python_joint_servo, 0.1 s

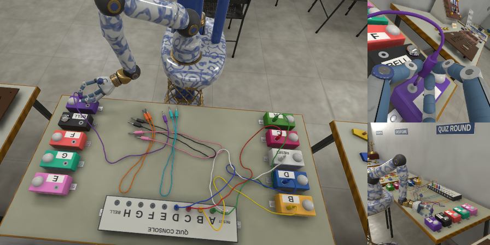R joints 58 54 1 134 -1 -88 91, 350 -448 106, 54 -82 -18, -84 -54 -4, 14, tips 0 -18 146, 11 8 144, -11 8 144. Torso joints 529. Base. Camera 857 23 844, -49 -1 -87, -7 100 3
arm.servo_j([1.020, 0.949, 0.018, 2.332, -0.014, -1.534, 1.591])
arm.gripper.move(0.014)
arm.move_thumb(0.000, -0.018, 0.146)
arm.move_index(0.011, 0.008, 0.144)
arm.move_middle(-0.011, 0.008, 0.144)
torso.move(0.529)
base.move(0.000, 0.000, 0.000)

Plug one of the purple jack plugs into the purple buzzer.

arm.servo_j([1.018, 0.983, 0.017, 2.314, -0.013, -1.548, 1.587])
arm.gripper.move(0.001)
arm.move_thumb(0.000, -0.003, 0.138)
arm.move_index(-0.003, -0.002, 0.134)
arm.move_middle(0.005, -0.003, 0.133)
